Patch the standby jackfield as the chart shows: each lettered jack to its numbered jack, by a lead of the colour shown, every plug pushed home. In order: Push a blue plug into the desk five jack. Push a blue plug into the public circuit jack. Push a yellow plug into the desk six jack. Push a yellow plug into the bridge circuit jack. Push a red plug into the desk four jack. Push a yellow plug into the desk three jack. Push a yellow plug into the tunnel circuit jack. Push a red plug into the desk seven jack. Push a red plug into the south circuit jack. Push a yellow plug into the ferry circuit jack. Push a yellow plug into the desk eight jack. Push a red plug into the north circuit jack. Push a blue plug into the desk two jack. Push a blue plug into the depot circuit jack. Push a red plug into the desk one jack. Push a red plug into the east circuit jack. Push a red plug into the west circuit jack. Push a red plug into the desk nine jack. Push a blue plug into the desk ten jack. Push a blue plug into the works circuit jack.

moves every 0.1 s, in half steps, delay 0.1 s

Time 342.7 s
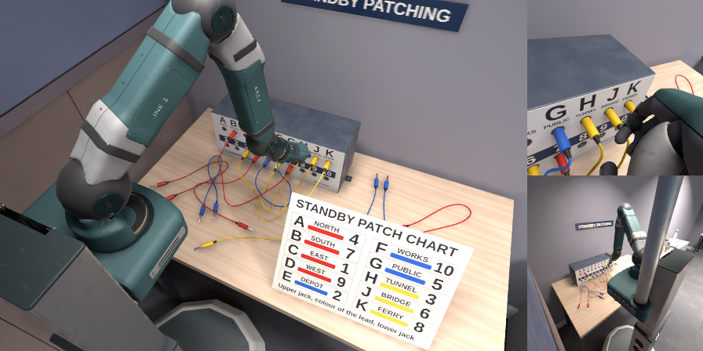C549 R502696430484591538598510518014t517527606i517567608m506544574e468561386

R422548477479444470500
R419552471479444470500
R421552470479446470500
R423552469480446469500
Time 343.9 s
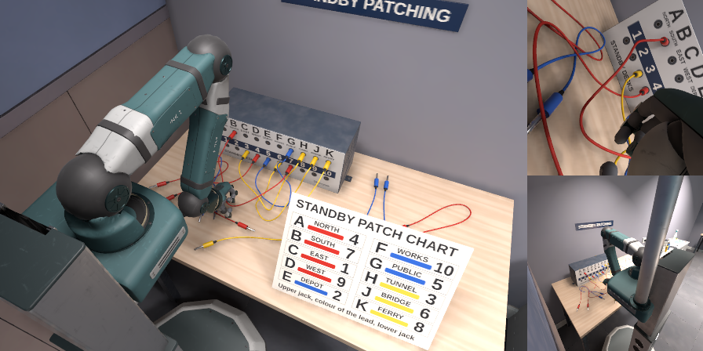C549 R457727410538593503510492599014t517527606i517567608m506544574e460598413

R465524485494472483500
R482512493497486492500
R493504499
hold
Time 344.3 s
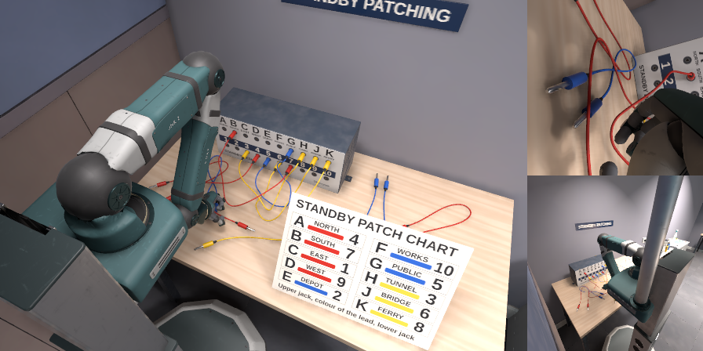C549 R451731407547588508491496600014t517527606i517567608m506544574e454610418

hold
B499500500
B490500500
B475500500
R499498496500500500500 B462500500
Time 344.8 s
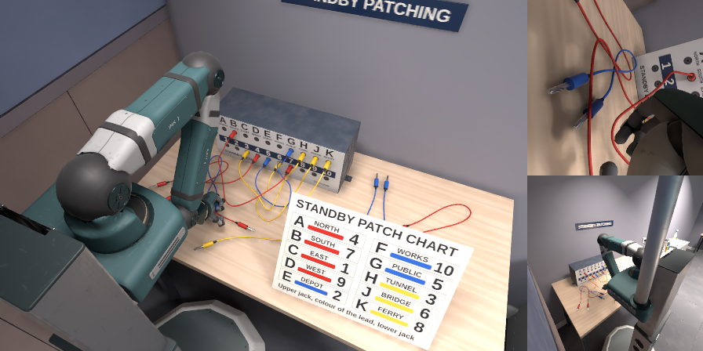C549 R451731406546588507491496600014t517527606i517567608m506544574e453610417

B457500501
B462500501
B476500500
hold
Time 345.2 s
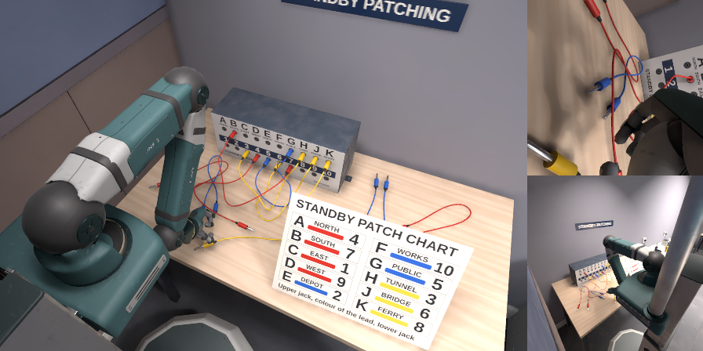C549 R443731390547588508491496600014t517527606i517567608m506544574e446610402

hold
hold
hold
hold
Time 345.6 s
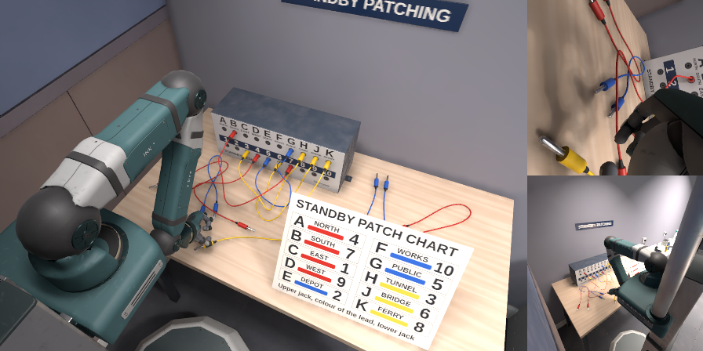C549 R443731389546588507491496600014t517527606i517567608m506544574e445610400

hold
hold
hold
R494514489t500499500i500501500
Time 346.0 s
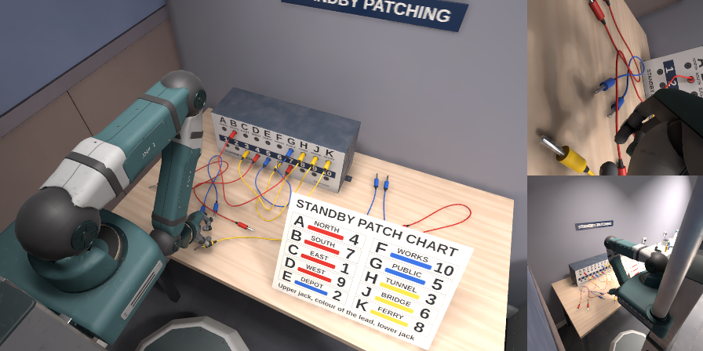C549 R443731389546588507491496600014t517527606i517567608m506544574e445610400

R490528479
R493534482
R496536487
R497534494
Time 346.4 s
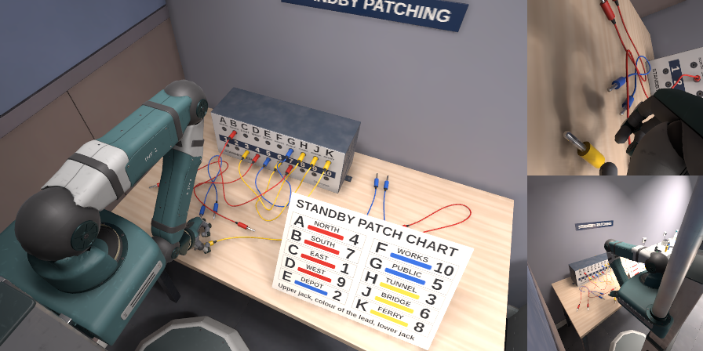C549 R441736386547588507491496600015t517526606i517568608m506544574e445617400

R499526499
R500514500
hold
R500504500i500499500
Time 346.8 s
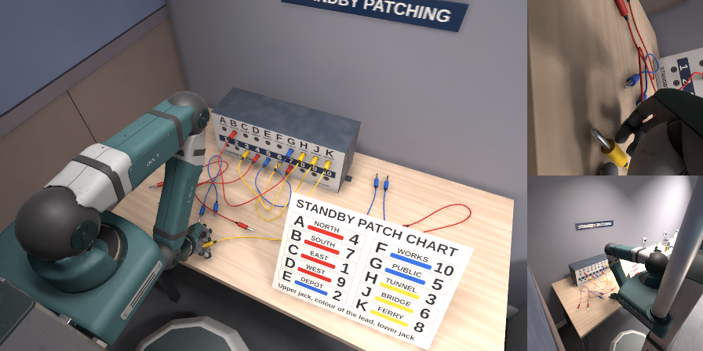C549 R441741385547588507491496600015t516526606i517568608m506544574e445622399

Rt501500501
Rt502504501i501495500
R500500500
R500498500
Rt501503500i500495500
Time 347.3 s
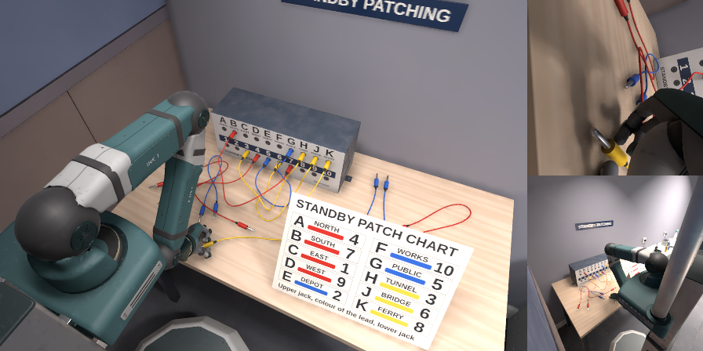C549 R441741385546588507492497600011t517529606i518564608m506544574e445622399

Ri500495500
R501500501t500502500i500495500
Rt500502500i500495500
Rt500499500i500499500
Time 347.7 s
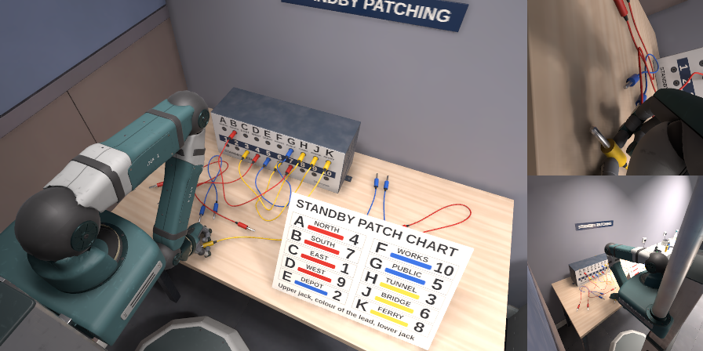C549 R441741385546588507491496600006t517531606i518560608m506544574e445622399

Rt501501499i501498499m500500499
Rt501503498i501496497m500500497
Rt501504498
Rt500505498i500495498m500500497
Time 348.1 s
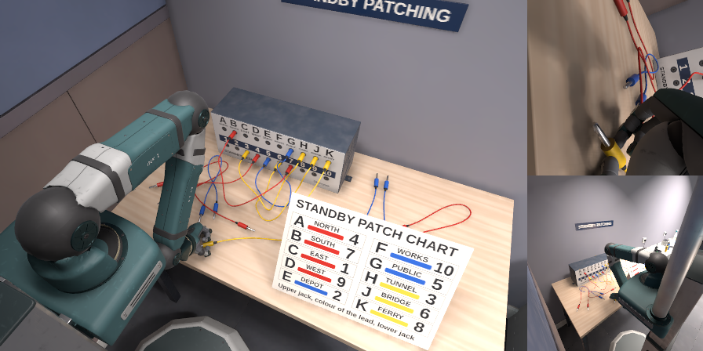C549 R441741385546588507491496600004t518532606i519559608m506544572e445622399

Rt499502500i500496499m500500497
Rt499500500i500497499m500500497
Rm500500497
hold
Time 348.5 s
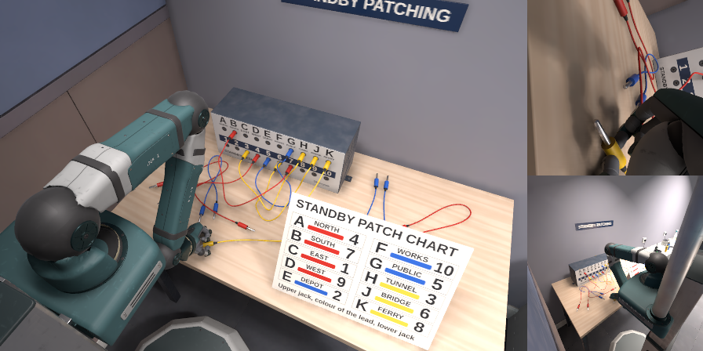C549 R441741385547588507491496600004t518533606i518559608m506544569e445622399

hold
R500478500t500502499
R504456501499502501500t500503499i501495498m500501499
R525444505497510503500m500501498
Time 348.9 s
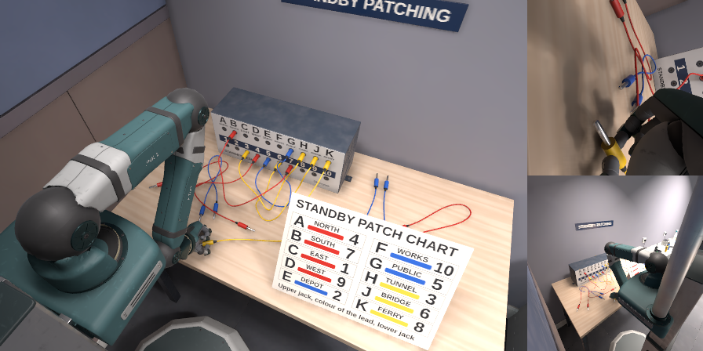C549 R441738385546588507492496600004t518533606i518559608m506544567e445620400

R551444511494518506500t500503499i501494497m500500497
R579452516490528510500m500500497
R602464519490534513500
R615482520494532509500t500504499i501494497
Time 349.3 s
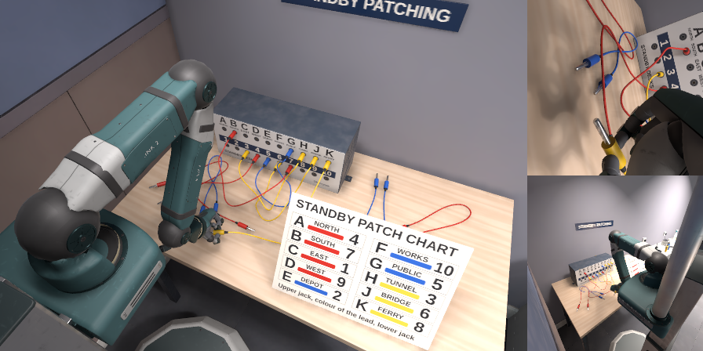C549 R453727388541591496508501600003t518533606i518559608m506544564e453601395

R618498517499526501500t500505498i502493496m500501499
R616516513503520494500i502492495
R610530510506516489500t500507497i502491495
R592540509506512486500t500508496i501490494
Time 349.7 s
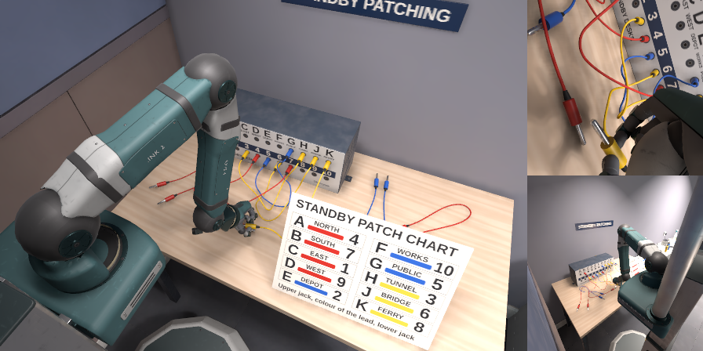C549 R478728391540591488526501597004t518533606i519558608m506545563e465591383

R569542507506508489500i501489494
R538544504
R514540500
R503530500504508504500
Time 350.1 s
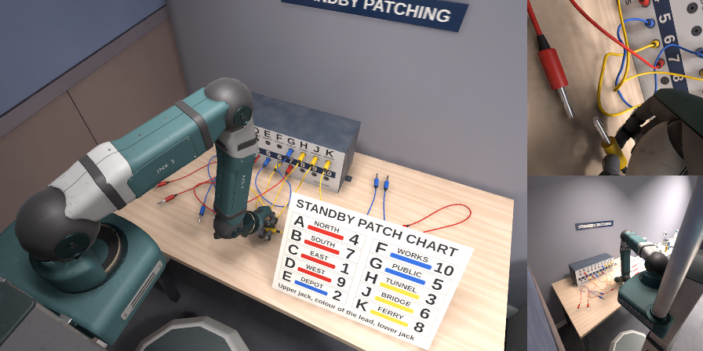C549 R490738393545589488531497595003t518534606i518558608m506545563e471601379

R500520500507516513500t500506497i502491494
R499510499509522520500t500503499i502493496
R501502499510526524500t499502500i501494497
R501500499511528523500
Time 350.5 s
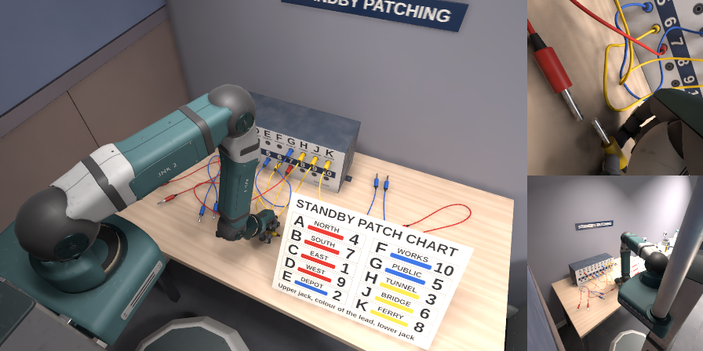C549 R490741392534593488543496590003t518534606i519558608m506545563e472605379

R501500499513528521500
R500500500513530521500
R500500500514530520500
R501502499516530518500
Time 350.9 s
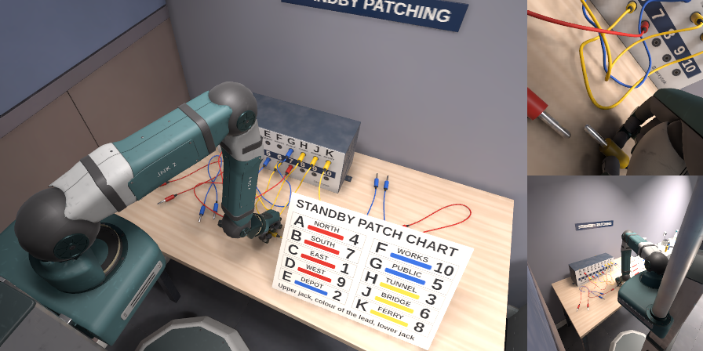C549 R490741392516598492562496578004t517533607i518558608m506545563e473602377

R500502497517530517500
R500502497517530517500
R500502497519530515500t501504498i501494497
R500500497518530513500t501503498
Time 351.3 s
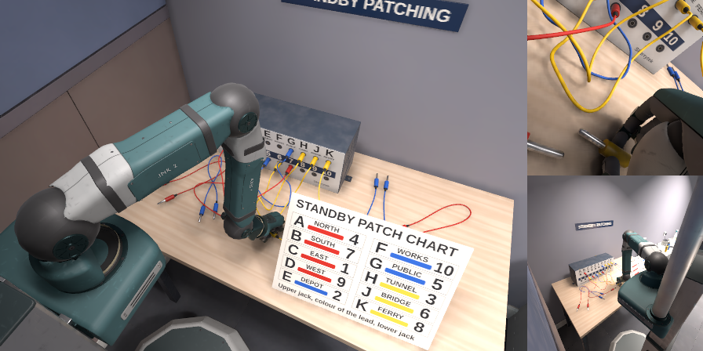C549 R489742393503600503579496562004t517533607i518558608m506545563e474602376

R499500499518530513500t501504498
R500502500521530513500t502506497i502493496
R500502500521530510500i502492496
R500502497523530508500t502508496i502491495
